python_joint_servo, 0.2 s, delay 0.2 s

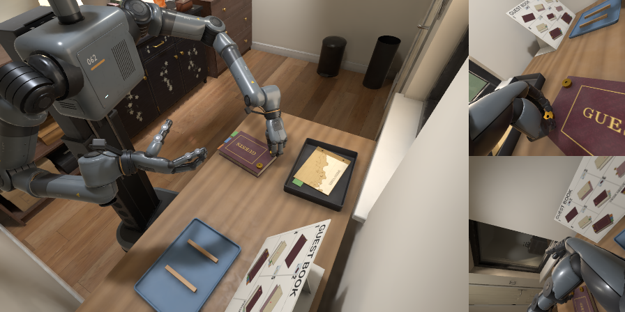R joints -33 23 8 134 -89 33 -127, 430 -171 363, 41 89 21, 87 -32 -38, 96, tips 17 -13 122, 29 106 123, 6 107 125, -18 107 121. L joints 52 53 -75 87 81 -31 -14, 608 147 45, -1 0 -100, -59 81 1, 13, tips 20 -34 122, 25 -64 124, 6 -63 124, -14 -43 57. Torso joints 743. Camera 716 -585 812, -24 64 -73, 95 30 -5
right.servo_j([-0.575, 0.396, 0.131, 2.339, -1.554, 0.574, -2.222])
right.gripper.move(0.096)
right.move_thumb(0.017, -0.013, 0.122)
right.move_index(0.029, 0.106, 0.123)
right.move_middle(0.006, 0.107, 0.125)
right.move_ring(-0.018, 0.107, 0.121)
left.servo_j([0.901, 0.919, -1.316, 1.518, 1.412, -0.539, -0.236])
left.gripper.move(0.013)
left.move_thumb(0.020, -0.034, 0.122)
left.move_index(0.025, -0.064, 0.124)
left.move_middle(0.006, -0.063, 0.124)
left.move_ring(-0.014, -0.043, 0.057)
torso.move(0.743)

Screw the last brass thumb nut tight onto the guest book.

right.servo_j([-0.576, 0.396, 0.131, 2.339, -1.551, 0.575, -2.225])
left.servo_j([0.889, 0.931, -1.324, 1.550, 1.303, -0.522, -0.087])
left.gripper.move(0.017)
left.move_thumb(0.019, -0.032, 0.122)
left.move_index(0.025, -0.067, 0.124)
left.move_middle(0.006, -0.064, 0.124)
left.move_ring(-0.013, -0.043, 0.057)
